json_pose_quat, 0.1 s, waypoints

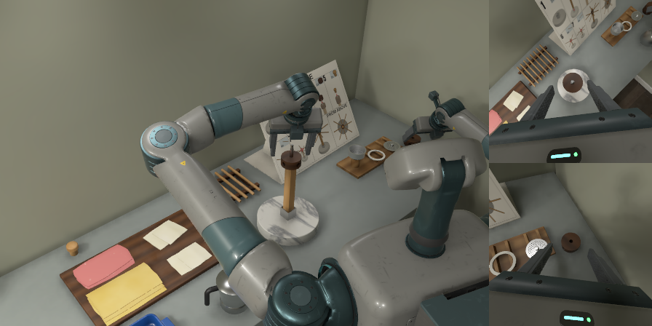R 797 -606 58, 59 -15 -79, -25 -97 0, 90. L 604 1 295, 36 -11 -92, -31 -95 0, 85. Base. Camera -448 525 1156, 74 -27 -61, -35 -94 -1
{"right": {"position": [0.797, -0.606, 0.058], "rotation": [0.038, 0.939, -0.119, 0.321], "gripper": 0.090}, "left": {"position": [0.604, 0.001, 0.295], "rotation": [0.029, 0.969, -0.152, 0.193], "gripper": 0.085}, "base": [0.000, 0.000, 0.000]}

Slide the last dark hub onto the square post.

{"right": {"position": [0.822, -0.610, 0.038], "rotation": [0.033, 0.938, -0.113, 0.326]}, "left": {"position": [0.590, 0.049, 0.315], "rotation": [0.030, 0.969, -0.157, 0.187], "gripper": 0.062}, "base": [0.000, 0.001, -0.001]}
